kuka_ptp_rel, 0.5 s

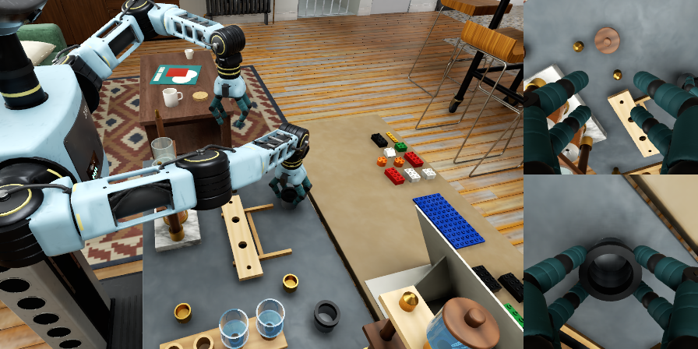R joints 87 -8 -112 36 105 -68 88, 592 30 51, 9 8 -99, 71 -70 0, 38, tips 19 -27 130, 19 27 131, -19 27 131, -19 -27 131. L joints 118 50 -109 107 -72 88 27, 453 202 230, 0 0 -100, 89 -46 0, 38, tips 18 27 131, 19 -27 131, -19 -27 131, -19 28 131. Torso joints 583. Base. Camera 324 -601 731, 20 72 -67, 97 -25 2

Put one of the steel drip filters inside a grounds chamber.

R: PTP_REL {A1 12.48, A2 5.87, A3 1.77, A4 14.25, A5 4.85, A6 -5.57, A7 0.03}
R: GRIP(23.6)
R: SET_thumb({thumb_x -0.7, thumb_y 0.9, thumb_z 0.3})
R: SET_index({index_x 0.0, index_y -2.3, index_z -0.5})
R: SET_middle({middle_x 0.0, middle_y -2.4, middle_z -0.5})
R: SET_ring({ring_x 0.0, ring_y 2.7, ring_z -0.5})
L: PTP_REL {A1 -1.34, A2 9.03, A3 -4.57, A4 1.71, A5 -5.14, A6 -2.35, A7 -7.29}
L: GRIP(38.6)
